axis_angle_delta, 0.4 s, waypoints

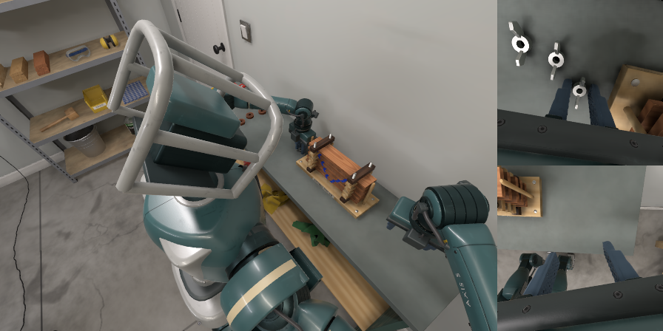R 375 -278 218, 25 7 -97, 26 -97 0, 64. L 500 211 12, 1 0 -100, -1 -100 0, 25. Base. Camera 6 -294 750, 27 59 -76, 84 -53 -11

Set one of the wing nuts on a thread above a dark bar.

right position: 0.0 0.0 0.0
left position: 0.0 0.0 0.2; gripper: 0.0
